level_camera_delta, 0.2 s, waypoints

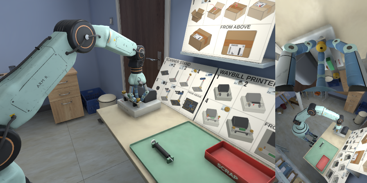R -15 380 839, 1 100 0, -95 1 30, 28, tips 0 -22 146, 19 11 146, -19 11 146. Base. Camera 488, -2 37 93, 100 5 0

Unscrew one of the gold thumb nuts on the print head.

R500501500500555500502t500499500i501501500m499500500
